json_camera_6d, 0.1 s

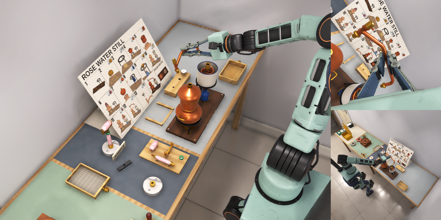R 85 -239 1333, -79 1 61, -27 -90 -33, 9. Base. Camera 1167, -1 -68 -74
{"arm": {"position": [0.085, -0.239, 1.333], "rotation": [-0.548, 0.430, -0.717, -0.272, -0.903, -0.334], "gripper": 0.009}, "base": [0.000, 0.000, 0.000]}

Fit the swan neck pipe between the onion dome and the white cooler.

{"arm": {"position": [0.116, -0.232, 1.322], "rotation": [-0.505, 0.439, -0.743, -0.145, -0.892, -0.428], "gripper": 0.000}, "base": [0.000, 0.000, 0.000]}
